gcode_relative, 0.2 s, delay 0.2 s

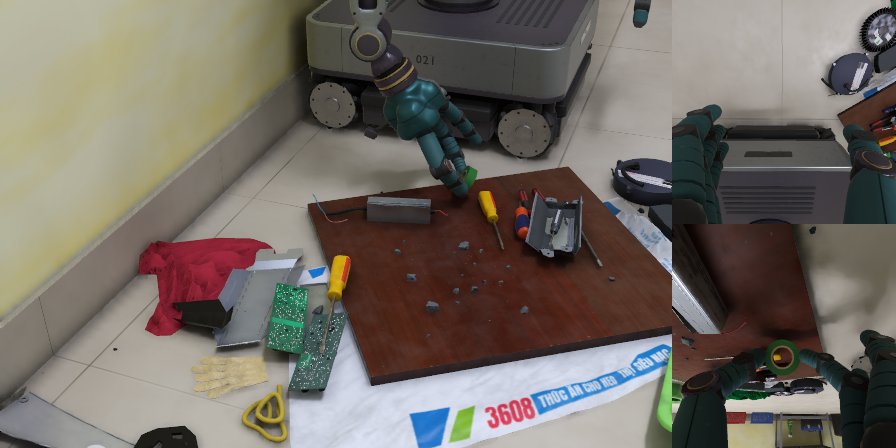R 158 -516 76, 51 13 -85, -25 97 0, 56, tips 0 -46 232, 37 135 227, 0 38 234, -37 135 227. L 449 -46 338, 0 0 -100, 0 -100 0, 202, tips 0 120 232, 37 -117 234, 0 -117 234, -37 -117 234. Camera 573 -2116 963, -34 78 -52, 92 39 -3

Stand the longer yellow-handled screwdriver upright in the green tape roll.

T1 G91 G1 X-0.1 Y-0.3 Z-5.0 A0.0 B0.5 C0.0 S41.5
